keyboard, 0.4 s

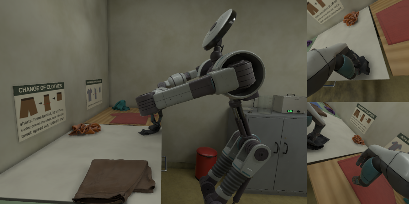R -36 326 1601, -16 98 -9, -84 -18 -51, 46, tips 22 25 153, 30 91 154, 6 91 154. L 40 392 1326, 13 99 5, 94 -14 30, 0, tips 19 -47 152, 30 -65 155, 6 -64 153. Base. Camera 1291, 0 16 99, 100 -2 0

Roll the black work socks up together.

R> x1 L> a14 r12 s7 i4 q3 l11
